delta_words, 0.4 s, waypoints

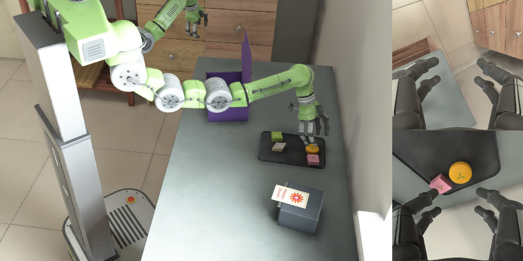R 441 1121 1231, 32 90 -29, 66 1 75, 62, tips 18 -39 147, 18 39 147, -18 39 147, -18 -39 147. L 2 1055 1943, 18 93 32, 47 -37 80, 62, tips 18 39 147, 18 -39 146, -18 -39 146, -18 39 146. Base. Camera 1208, -1 66 75, 100 1 0

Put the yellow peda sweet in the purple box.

R right 8 down 10 tipnear 1 cw 3 tipright 1 open 1t500500500i500500500m500500500r500500500 L left 1 tipleft 1t500500500i500501500m500501500r500499500 B500500500
